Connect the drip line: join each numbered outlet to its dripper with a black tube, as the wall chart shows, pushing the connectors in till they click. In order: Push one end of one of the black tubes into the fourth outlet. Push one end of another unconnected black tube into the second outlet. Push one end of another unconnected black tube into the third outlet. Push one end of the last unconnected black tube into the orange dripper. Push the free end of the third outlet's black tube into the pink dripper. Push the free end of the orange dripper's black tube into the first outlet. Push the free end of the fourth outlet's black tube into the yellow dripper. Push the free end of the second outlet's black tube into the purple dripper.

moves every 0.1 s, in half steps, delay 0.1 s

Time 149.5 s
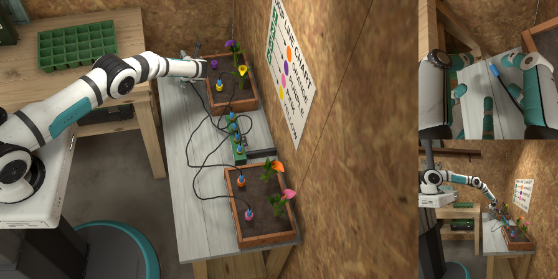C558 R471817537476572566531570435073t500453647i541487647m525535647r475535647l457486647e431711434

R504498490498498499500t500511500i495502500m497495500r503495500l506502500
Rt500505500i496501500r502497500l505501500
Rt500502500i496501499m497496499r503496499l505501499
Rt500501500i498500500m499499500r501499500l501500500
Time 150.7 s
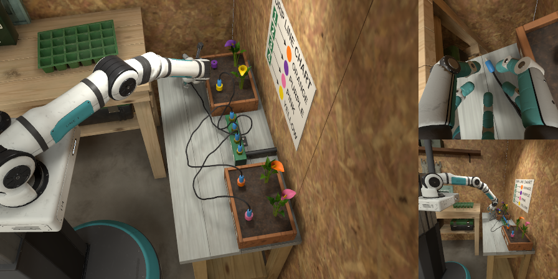C558 R472817535476573564533568435051t500467647i532489647m520527647r480527647l468490647e431712433

hold
hold
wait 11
R487514520500502500500
R478532543
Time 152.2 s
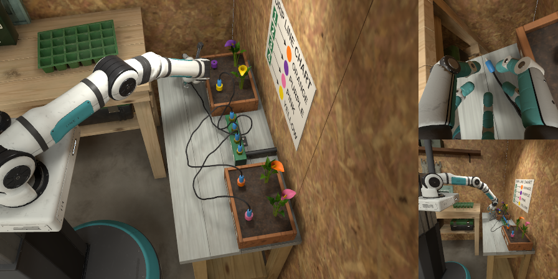C558 R472817535476573564533568435051t500467647i532489647m520527647r480527647l468490647e431712433

R474538550500502500500
R479532546501504498500
R484528533
R490524515
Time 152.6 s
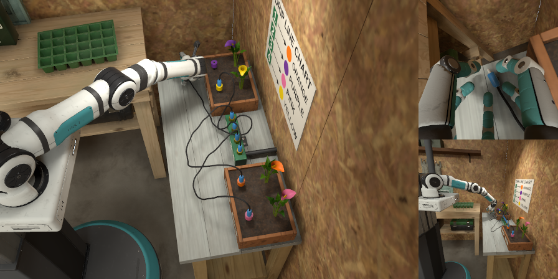C558 R468825545477573564532568434051t500467647i532489647m520527647r480527647l468490647e427728435

R496518500t500504500i496501500m498497500r502497500l504501500e483582482
R495510492t500507500i493503500m496494500r505494500l507502500e491546488
R495506492t500510500i490503500m494491500r506493501l510503500e494522494
R494504494t500511500i489504500m493491500r507493501l511504500e496516495
